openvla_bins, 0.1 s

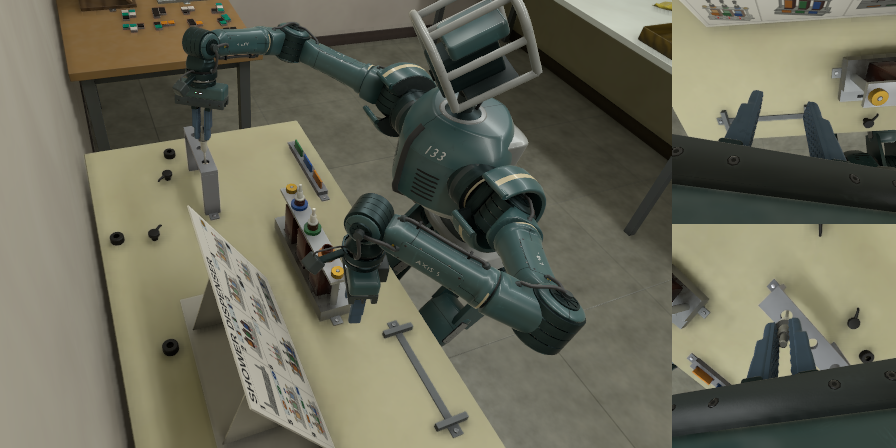R -314 -213 1291, -11 84 53, -99 -14 2, 12. L 30 141 963, -9 71 70, -10 -70 71, 44. Base. Camera 995, 9 -72 -69

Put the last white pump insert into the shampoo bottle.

131 116 115 128 128 128 0 128 128 128 128 128 128 101 128 128 128
